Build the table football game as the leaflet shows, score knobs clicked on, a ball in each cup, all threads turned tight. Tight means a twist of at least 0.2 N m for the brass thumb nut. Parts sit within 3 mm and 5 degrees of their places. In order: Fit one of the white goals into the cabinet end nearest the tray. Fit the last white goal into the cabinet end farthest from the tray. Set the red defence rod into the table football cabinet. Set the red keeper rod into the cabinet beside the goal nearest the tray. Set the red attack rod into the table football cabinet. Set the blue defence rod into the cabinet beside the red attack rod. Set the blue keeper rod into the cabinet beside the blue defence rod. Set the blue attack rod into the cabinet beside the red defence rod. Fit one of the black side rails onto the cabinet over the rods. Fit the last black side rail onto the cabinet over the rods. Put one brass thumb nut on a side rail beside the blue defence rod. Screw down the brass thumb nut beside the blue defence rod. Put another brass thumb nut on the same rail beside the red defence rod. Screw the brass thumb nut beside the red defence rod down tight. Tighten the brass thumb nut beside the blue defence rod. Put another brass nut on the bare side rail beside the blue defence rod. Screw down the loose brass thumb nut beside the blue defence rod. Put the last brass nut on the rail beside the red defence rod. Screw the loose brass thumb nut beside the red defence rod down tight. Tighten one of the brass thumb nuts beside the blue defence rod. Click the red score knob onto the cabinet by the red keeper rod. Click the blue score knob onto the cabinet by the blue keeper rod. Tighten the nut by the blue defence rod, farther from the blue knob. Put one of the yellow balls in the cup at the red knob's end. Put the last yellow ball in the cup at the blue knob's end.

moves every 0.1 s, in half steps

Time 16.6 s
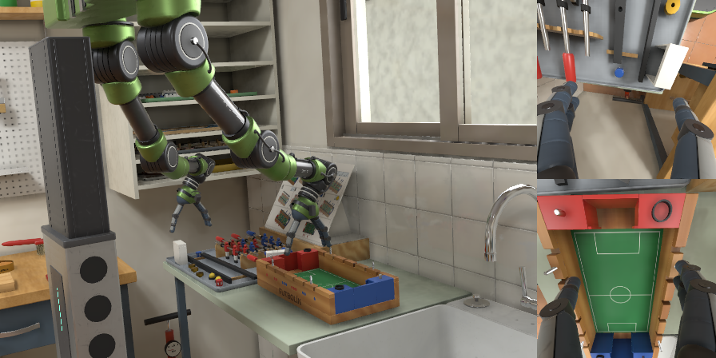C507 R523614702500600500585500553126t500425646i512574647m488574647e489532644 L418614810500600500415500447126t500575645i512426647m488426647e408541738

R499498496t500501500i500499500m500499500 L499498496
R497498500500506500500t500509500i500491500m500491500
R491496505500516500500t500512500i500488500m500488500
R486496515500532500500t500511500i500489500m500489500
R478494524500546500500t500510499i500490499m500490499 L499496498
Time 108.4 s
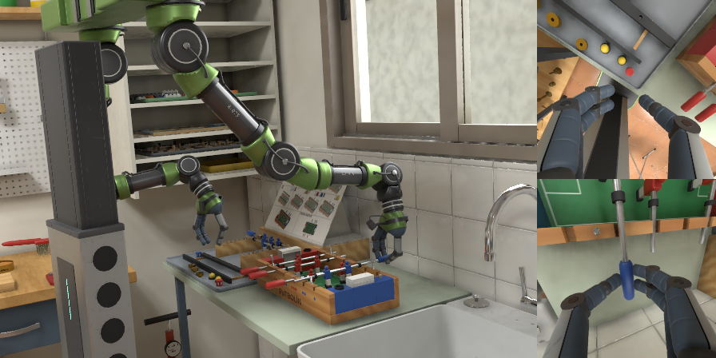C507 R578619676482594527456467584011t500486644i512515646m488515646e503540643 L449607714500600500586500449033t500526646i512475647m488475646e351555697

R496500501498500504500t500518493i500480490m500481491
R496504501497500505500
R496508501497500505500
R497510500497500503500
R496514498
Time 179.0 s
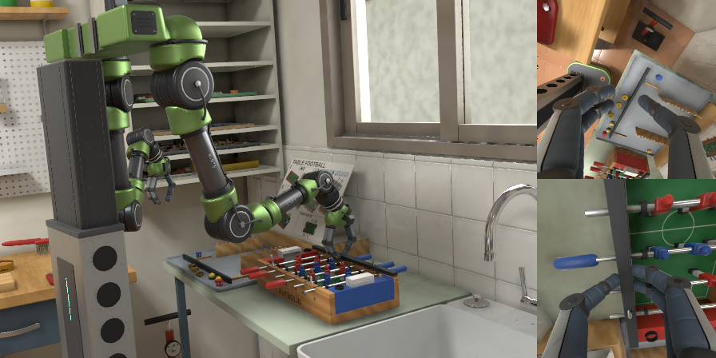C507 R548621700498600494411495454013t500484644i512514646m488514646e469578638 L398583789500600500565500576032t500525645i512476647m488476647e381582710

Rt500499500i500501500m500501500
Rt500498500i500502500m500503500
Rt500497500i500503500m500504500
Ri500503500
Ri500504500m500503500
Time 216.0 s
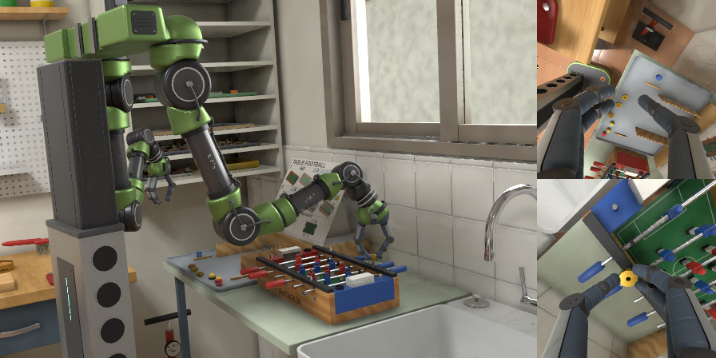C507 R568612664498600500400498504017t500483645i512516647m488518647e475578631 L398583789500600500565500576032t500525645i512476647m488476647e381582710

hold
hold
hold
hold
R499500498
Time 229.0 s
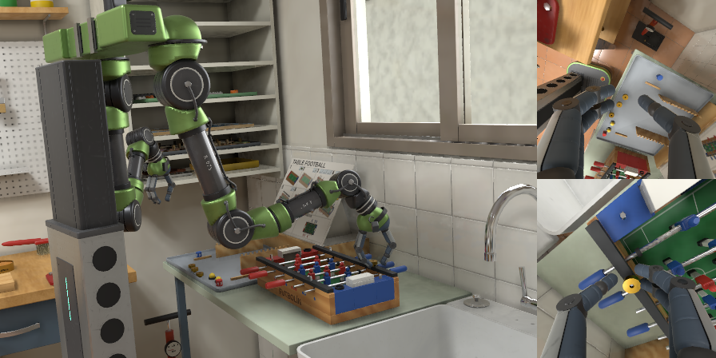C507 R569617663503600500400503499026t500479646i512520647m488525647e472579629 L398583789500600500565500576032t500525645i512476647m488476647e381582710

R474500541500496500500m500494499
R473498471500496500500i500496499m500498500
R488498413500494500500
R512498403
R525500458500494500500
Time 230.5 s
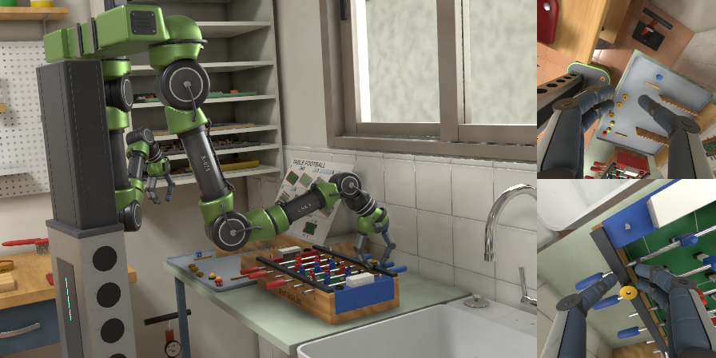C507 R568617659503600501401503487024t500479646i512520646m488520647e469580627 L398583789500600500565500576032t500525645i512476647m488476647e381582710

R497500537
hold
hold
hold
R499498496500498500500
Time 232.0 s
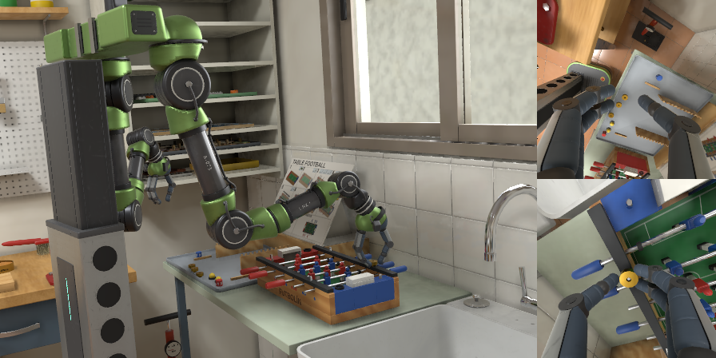C507 R568617664503600501401503486019t500482646i512518647m488518647e470579628 L398583789500600500565500576032t500525645i512476647m488476647e381582710

Rt500503498i500497499m500496498
Rt500512494i500491496m500489495
Rt500519490i500485493m500483493
Rt500520490i500483493m500482493
Rt500523489i500481492m500479492
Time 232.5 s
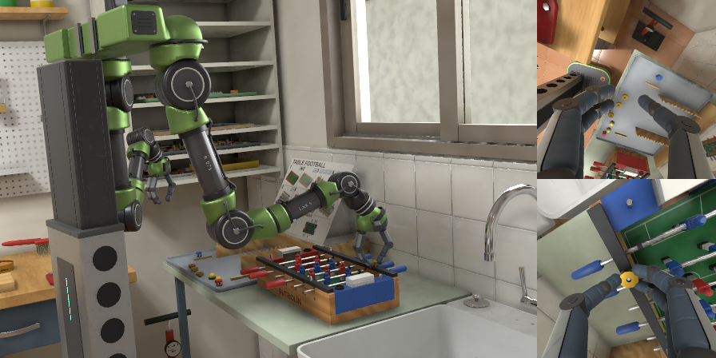C507 R568617664503600500401503486014t500485644i512516646m488517646e470579628 L398583789500600500565500576032t500525645i512476647m488476647e381582710

R499496498500508500500t500524487i500480491m500478491
R499496498500522500500i500479491
R499496498500534500500i500480491
R499496498502540499500
R499496498500542497500
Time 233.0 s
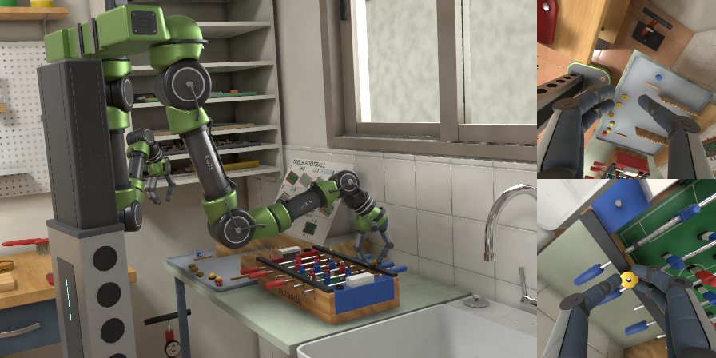C507 R568617663502600500400502502013t500485644i512516646m488516646e471579629 L398583789500600500565500576032t500525645i512476647m488476647e381582710

R499496498499544498500
R499496498499544498500
R499496498500544500500
R499496498500544500500
R499496498500544500500
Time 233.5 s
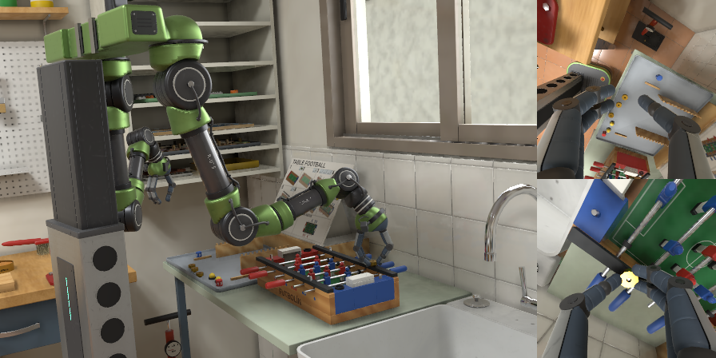C507 R568617663502600499406503534013t500486644i512516646m488516646e474578632 L398583789500600500565500576032t500525645i512476647m488476647e381582710

R499496498499544498500
R499496498499544498500
R499496498500544500500
R499496498500544500500
R500496500500544500500
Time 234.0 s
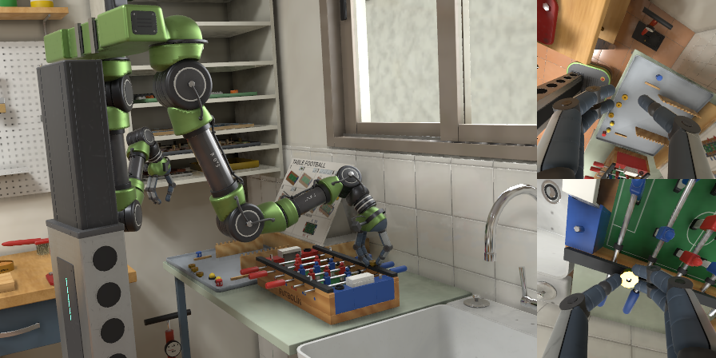C507 R568617663502600498422502563013t500486644i512516646m488516646e477576635 L398583789500600500565500576032t500525645i512476647m488476647e381582710

R500496500499544498500
R500496500499544498500
R500496500500544500500
R500496500500538500500
hold
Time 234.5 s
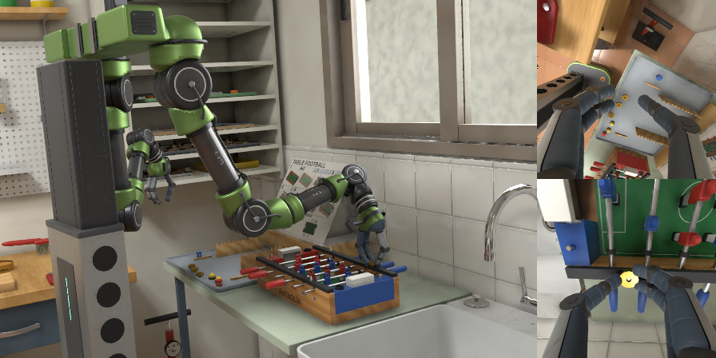C507 R567617663501600498446503584013t500486644i512516646m488516646e482574638 L398583789500600500565500576032t500525645i512476647m488476647e381582710

Rt500523488
R500496500
hold
hold
R499498498
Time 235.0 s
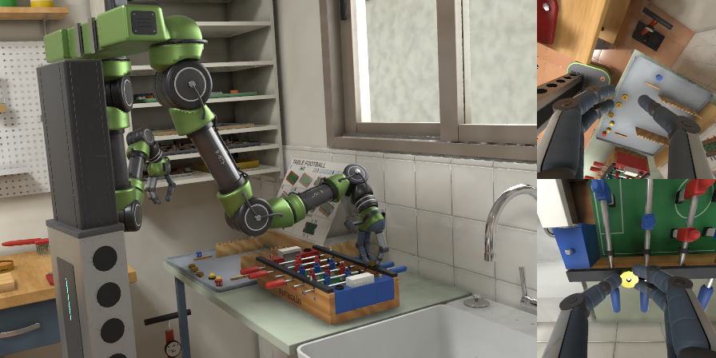C507 R567617663501600497449503586013t500485644i512516646m488516646e483574638 L398583789500600500565500576032t500525645i512476647m488476647e381582710

hold
hold
hold
hold
hold
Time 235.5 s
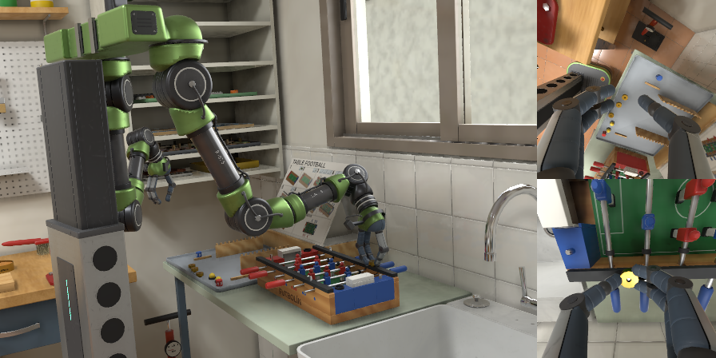C507 R567617663501600498449503586013t500485644i512516646m488516646e483574638 L398583789500600500565500576032t500525645i512476647m488476647e381582710

hold
hold
hold
Rt500514494i500487495m500487495
Rt500502499i500498499m500498499
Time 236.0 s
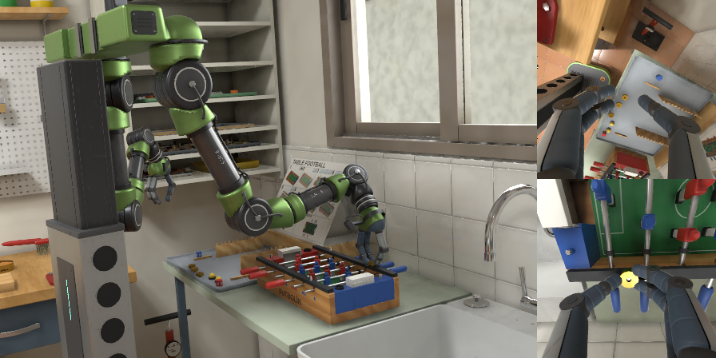C507 R567617663501600498449503586013t500485644i512516646m488516646e483574638 L398583789500600500565500576032t500525645i512476647m488476647e381582710

R500496500t500499500i500501500m500501500
Rt500498500i500502500m500502500
Rt500497500i500503500m500503500
hold
Ri500502500
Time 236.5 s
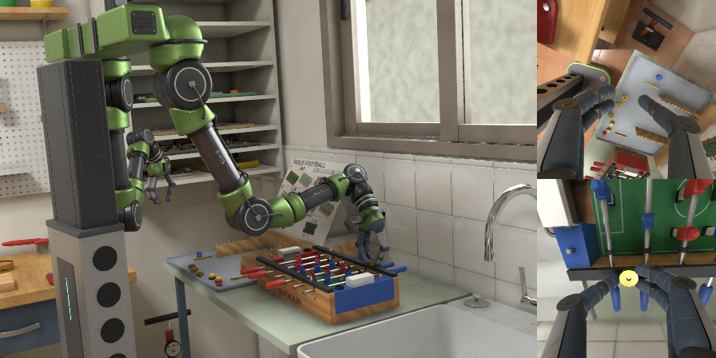C507 R568617663502600497450503586021t500481644i512520646m488520646e483574638 L398583789500600500565500576032t500525645i512476647m488476647e381582710

hold
hold
hold
hold
hold
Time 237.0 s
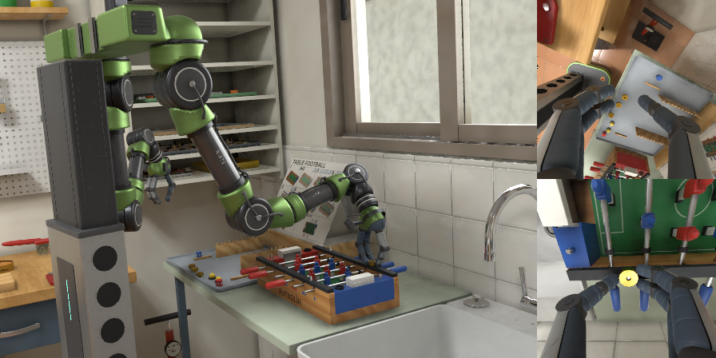C507 R568617663501600497449503586023t500481644i512521646m488521646e483574638 L398583789500600500565500576032t500525645i512476647m488476647e381582710

R499500498500492500500
R499500498500472500500
R499500498500452500500
R499498498500440500500t500499500m500501500
R499498498502436499500t500498501
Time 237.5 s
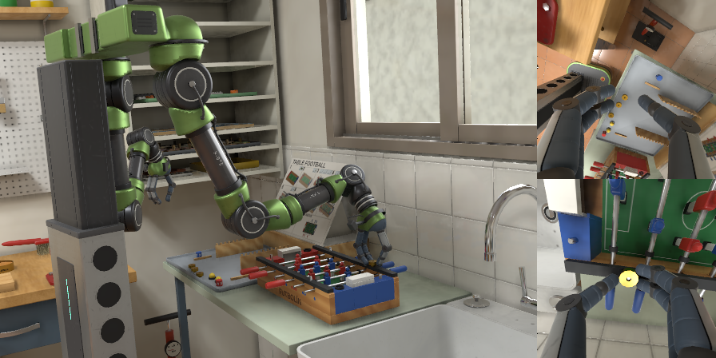C507 R568617663502600498431503573023t500481644i512521646m488521646e480575636 L398583789500600500565500576032t500525645i512476647m488476647e381582710

R499498498502436499500t500497501i500501500m500502500
R500498500502434499500t500497501
R500498500500434500500
R500498500500434500500
R497500500500436500500t500499500
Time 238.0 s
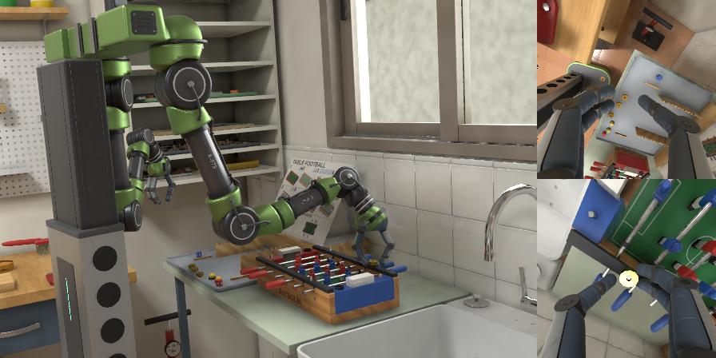C507 R568617663502600499405502531027t500478645i512522646m488522646e474578632 L398583789500600500565500576032t500525645i512476647m488476647e381582710

R499498498502444499500t500501500m500499500
R497500497502464499500t500505499i500497499m500497499
Rt500501500i500499500m500499500
Rt500505498i500496499m500496499
Rt500498501i500500501m500500501
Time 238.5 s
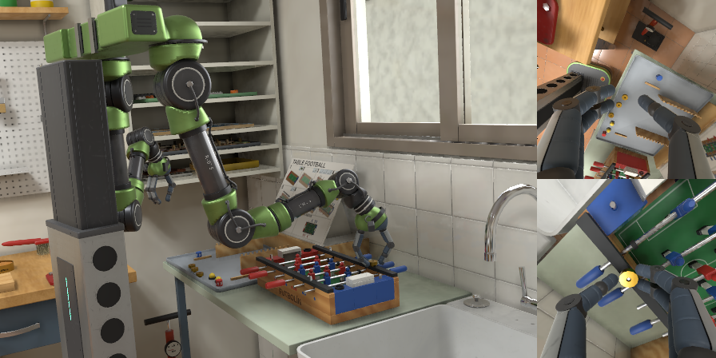C507 R568617663503600500400503506023t500480645i512520646m488521646e471579630 L398583789500600500565500576032t500525645i512476647m488476647e381582710

R499498498500500500500
hold
hold
Rt500502500i500498500m500498500
Rt500505500i500495500m500494500
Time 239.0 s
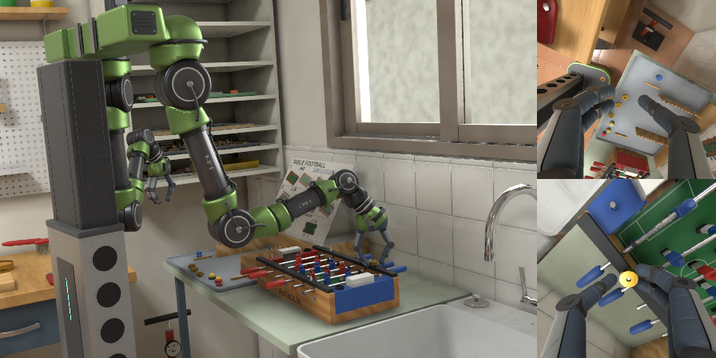C507 R568617663503600500400503506025t500479646i512520647m488521647e471579630 L398583789500600500565500576032t500525645i512476647m488476647e381582710

Rt500505500i500495500
Rt500505500i500495500m500499500
Rt500504498i500496498m500496498
Rt500512495i500491496m500489496
Rt500512494i500490495m500488495
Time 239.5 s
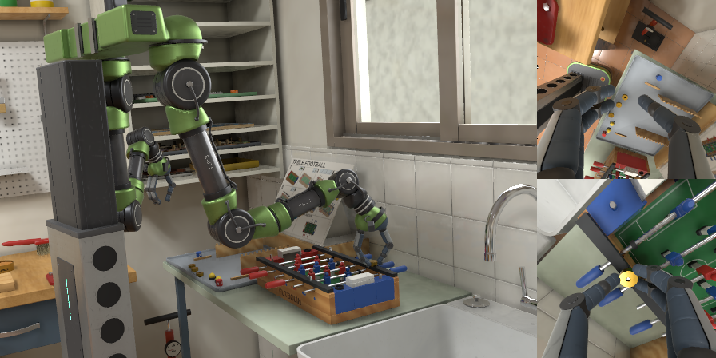C507 R568617663503600500400503506016t500484645i512517646m488518647e471579630 L398583789500600500565500576032t500525645i512476647m488476647e381582710

Rt500512494i500489496m500488496
R499498498t500514494i500488496m500487496
R499498498500510500500t500515493i500487495m500486495
R499498498500524500500t500516492i500486494m500485494
R499498498500536500500t500516493i500486495
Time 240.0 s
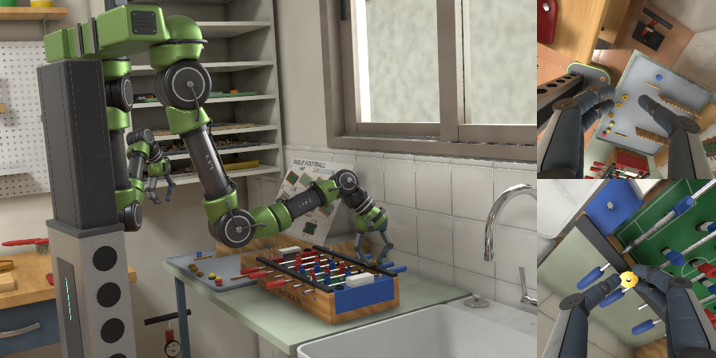C507 R568617663502600500401502512014t500485644i512516646m488517646e472579630 L398583789500600500565500576032t500525645i512476647m488476647e381582710

R499498498499540498500
R499496498499542498500t500519491i500484494m500484493
R499496498500542497500t500522489i500482492m500481492
R500498500502542499500t500524487i500480491m500479491
R500496500500542500500
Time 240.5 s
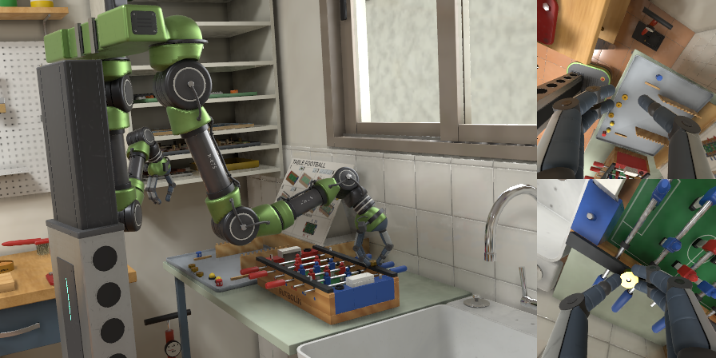C507 R568617663503600499409503541013t500485644i512515646m488516646e474578632 L398583789500600500565500576032t500525645i512476647m488476647e381582710

R500496500500544500500
R500496500500544500500
R500496500500534500500
hold
hold
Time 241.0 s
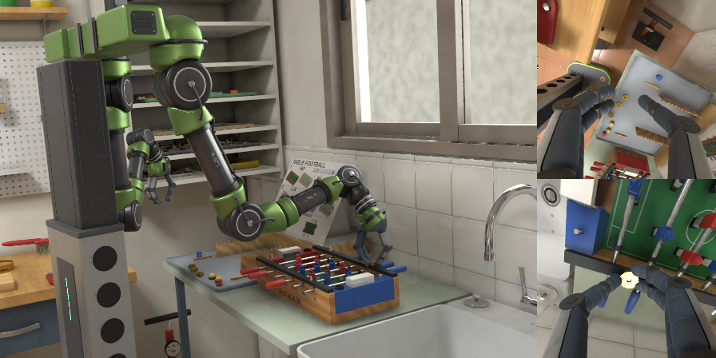C507 R567617663502600498422502563013t500485643i512515646m488517646e478576635 L398583789500600500565500576032t500525645i512476647m488476647e381582710

hold
R499498498500500500500m500478490
hold
hold
hold
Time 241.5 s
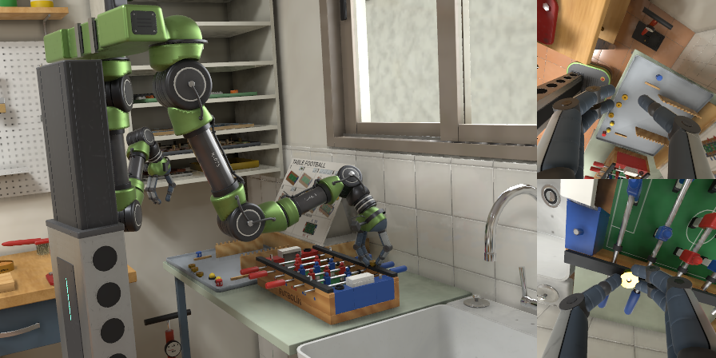C507 R567617663501600498422502563013t500485643i512515646m488517646e478576635 L398583789500600500565500576032t500525645i512476647m488476647e381582710

hold
hold
hold
hold
hold
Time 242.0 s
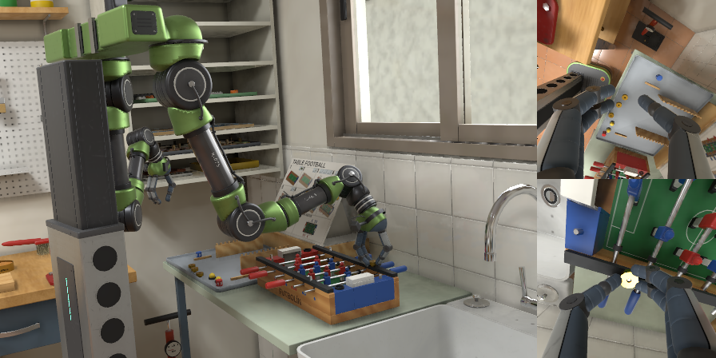C507 R567617663501600498422502563013t500485643i512515646m488517646e478576635 L398583789500600500565500576032t500525645i512476647m488476647e381582710

hold
hold
hold
hold
hold
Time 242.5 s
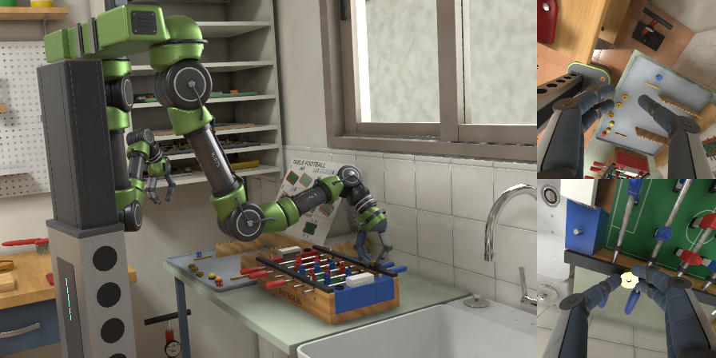C507 R567617663501600498422502563013t500485643i512515646m488517646e478576635 L398583789500600500565500576032t500525645i512476647m488476647e381582710

hold
hold
hold
hold
hold
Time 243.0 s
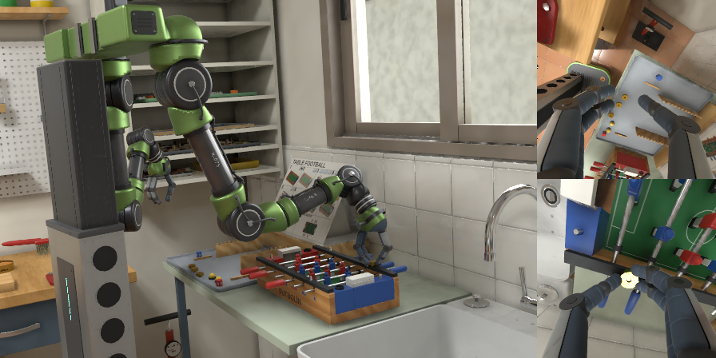C507 R567617663501600498422502563013t500485643i512514645m488517646e478576635 L398583789500600500565500576032t500525645i512476647m488476647e381582710

hold
hold
hold
hold
hold
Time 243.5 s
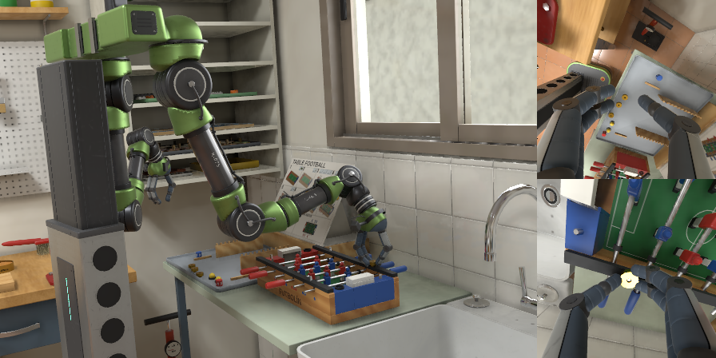C507 R567617663501600498422502563013t500485643i512514645m488517646e478576635 L398583789500600500565500576032t500525645i512476647m488476647e381582710

hold
Rt500523488m500477489
hold
hold
hold
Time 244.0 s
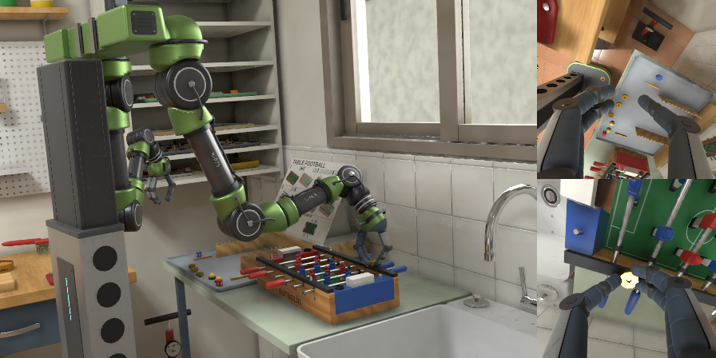C507 R567617663501600498422502563013t500485644i512514645m488517646e478576635 L398583789500600500565500576032t500525645i512476647m488476647e381582710

hold
hold
hold
hold
hold
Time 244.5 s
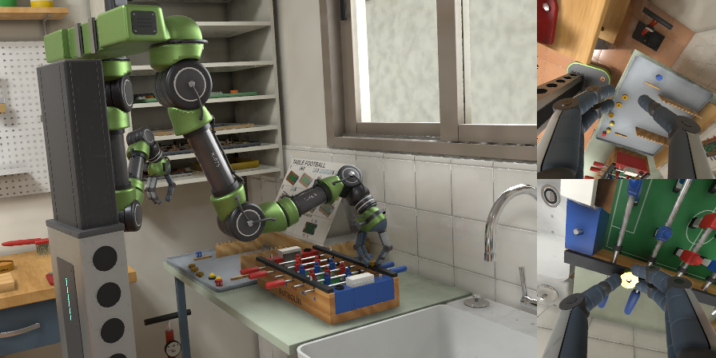C507 R567617663501600498422502563013t500485644i512514645m488517646e478576635 L398583789500600500565500576032t500525645i512476647m488476647e381582710

hold
hold
hold
hold
hold
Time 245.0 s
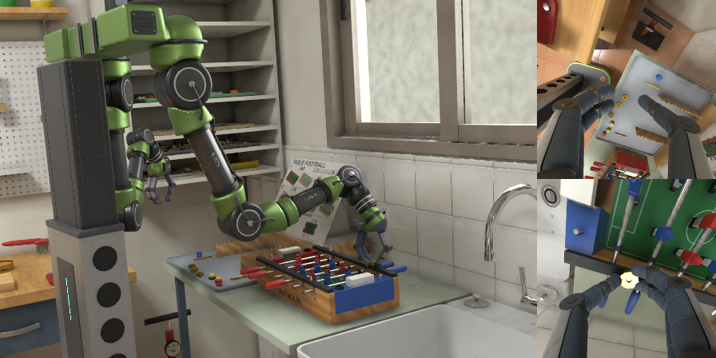C507 R567617663501600498422502563013t500485644i512514645m488517646e478576635 L398583789500600500565500576032t500525645i512476647m488476647e381582710

hold
hold
hold
hold
hold
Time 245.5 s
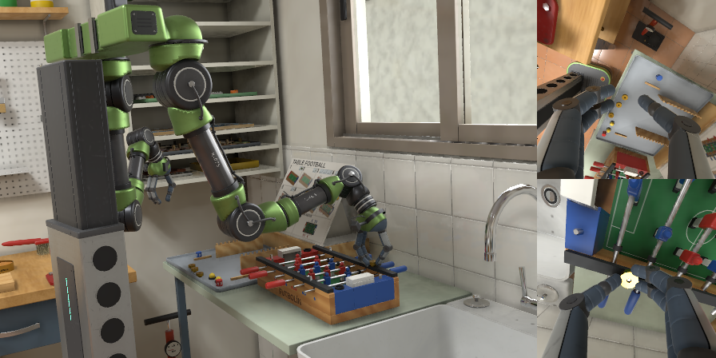C507 R567617663501600498422502563013t500485644i512514645m488517646e478576635 L398583789500600500565500576032t500525645i512476647m488476647e381582710

hold
hold
hold
hold
hold
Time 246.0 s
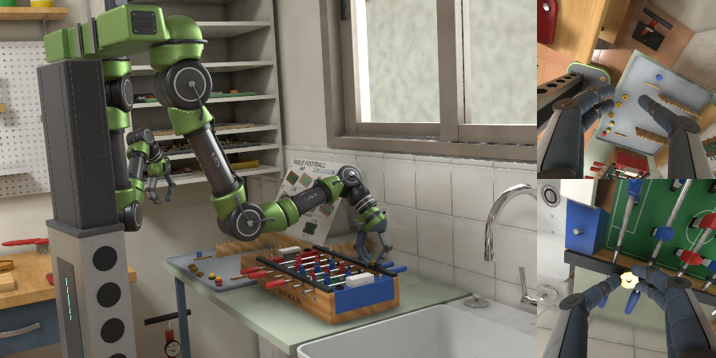C507 R567617663501600498422502563013t500485644i512514645m488517646e478576635 L398583789500600500565500576032t500525645i512476647m488476647e381582710

hold
hold
hold
hold
hold
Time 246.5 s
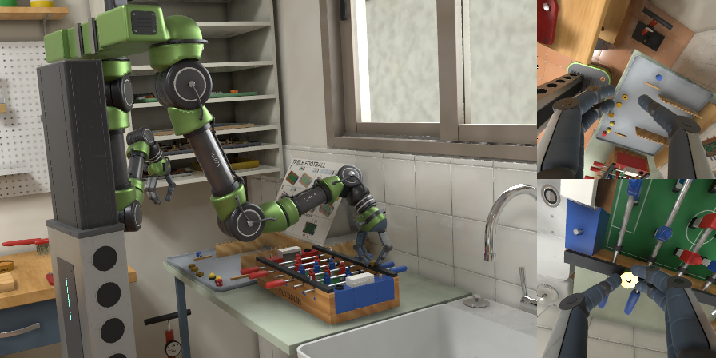C507 R567617663501600498422502563013t500485644i512514645m488517646e478576635 L398583789500600500565500576032t500525645i512476647m488476647e381582710

hold
hold
hold
hold
hold
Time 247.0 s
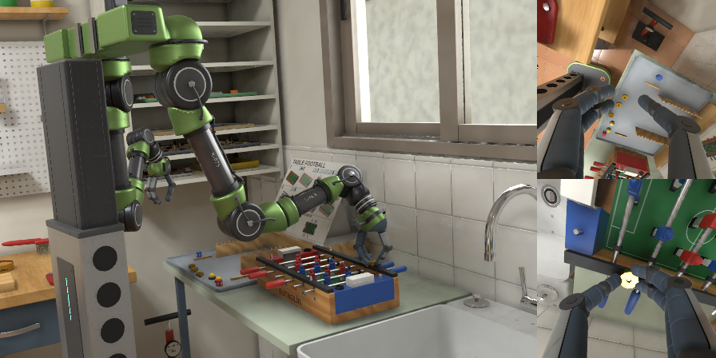C507 R567617663501600498422502563013t500485644i512514645m488517646e478576635 L398583789500600500565500576032t500525645i512476647m488476647e381582710

hold
hold
hold
hold
hold
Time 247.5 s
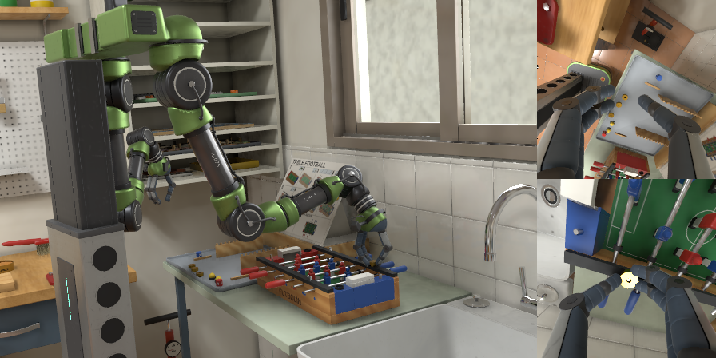C507 R567617663501600498422502563013t500485644i512514645m488517646e478576635 L398583789500600500565500576032t500525645i512476647m488476647e381582710

Rt500517492i500485493m500481492 L503508495500508500500
Rt500506498i500495498m500493498 L509518489500518500500
Rt500499500i500501500m500501500 L518536482500534500500
R499496498t500498500i500502500m500502500 L527548477500546500500
R500486500t500497500i500503500m500503500 L533560471500556500500
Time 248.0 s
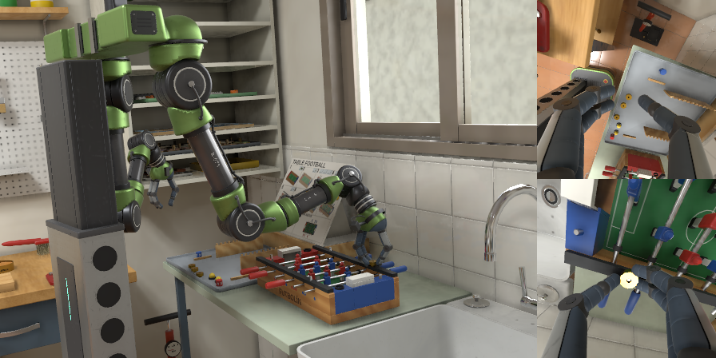C507 R567617663502600498422502563018t500483644i512516646m488519646e478576635 L400588787500600500577500564032t500525645i512476647m488476647e381582706

R500474500t500497500i500504500m500503500 L538568468502562499500
R510464502t500497500m500503500 L540572466500566497500
R521462503501500502500i500504500 L540574466500568497500
R539462506t500497501 L540574466499568498500
R552464508503500503500t500497501m500501500 L540574463500568500500
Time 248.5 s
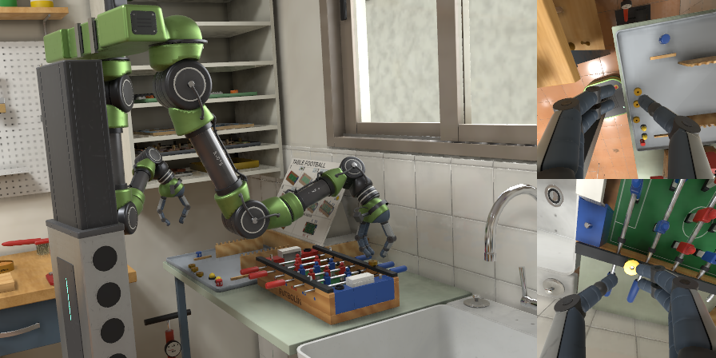C507 R571611664501600499423502563026t500479644i512522646m488523647e482575637 L409604780500600500598500521032t500525645i512476647m488476647e380582698

R549470508t500497501i500502500m500501500 L541576465500568500500
R538478507503500500500t500497501 L541576465502568499500
R520488504 L540578466499568498500
L537576466499566498500
L534574469499562498500
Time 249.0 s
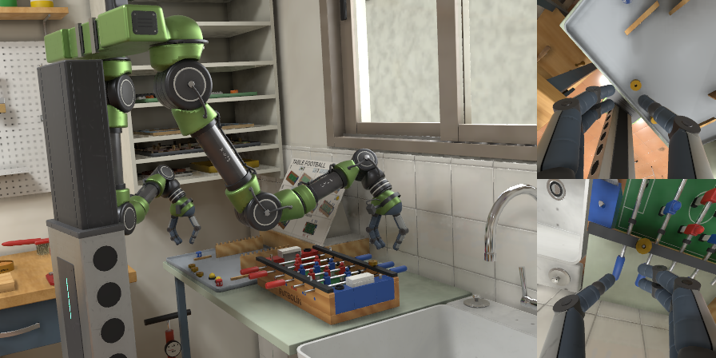C507 R578607665500600500423500563031t500475646i512524646m488524647e489571639 L418621773499600500596500470032t500525645i512476647m488476647e378582697

R499498498500500500500 L530566474502552499500
L521554482502536499500
L512538490500520500500
L503520495
hold
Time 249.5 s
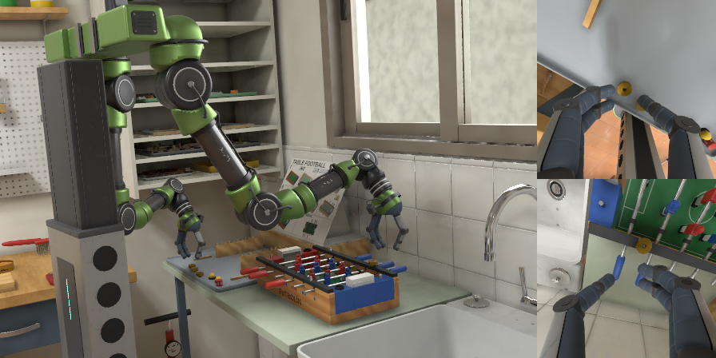C507 R578607665500600500423500563031t500475646i512524646m488524647e489571639 L423632769500600500585500447032t500525645i512476647m488476647e378582698

hold
L497500500
hold
hold
hold
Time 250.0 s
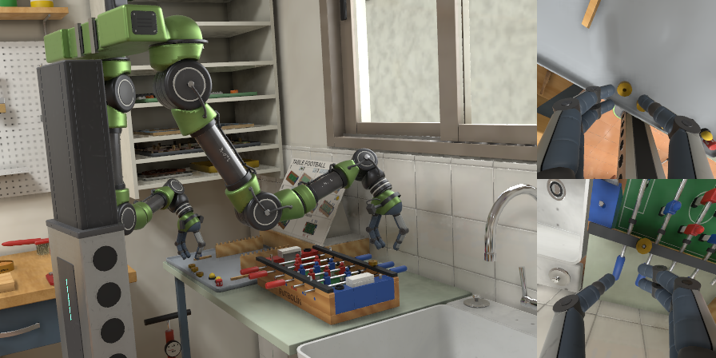C507 R578607665500600500423500563031t500475646i512524646m488524647e489571639 L423632769500600500585500447032t500525645i512476647m488476647e378582698

hold
hold
L497500500
hold
hold
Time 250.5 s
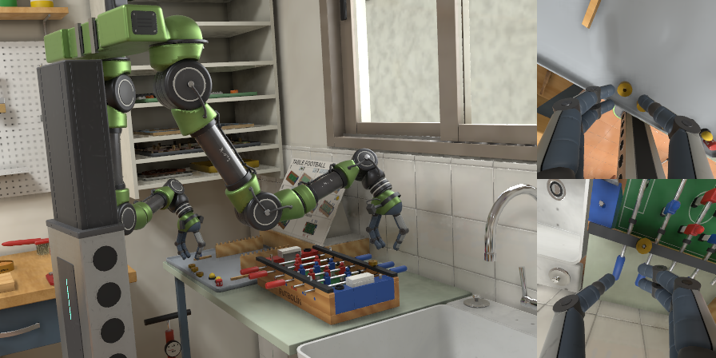C507 R578607665500600500423500563031t500475646i512524646m488524647e489571639 L423632769500600500585500447032t500525645i512476647m488476647e378582698

hold
L497508500
L496518501
L496530501
L497536503
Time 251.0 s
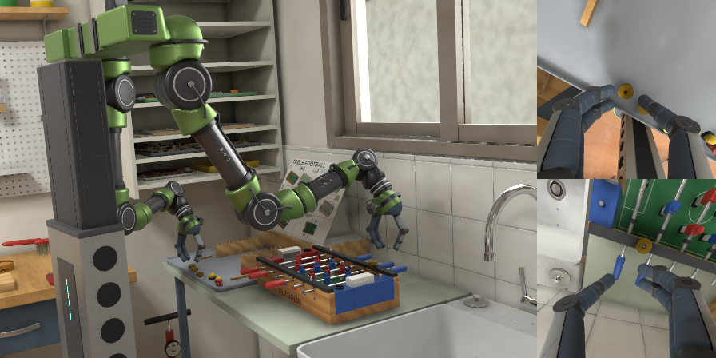C507 R578607665500600500423500563031t500475646i512524646m488524647e489571639 L422635770500600500585500447032t500525645i512476647m488476647e378582698

L498534501
L497526500
L499516498
hold
hold
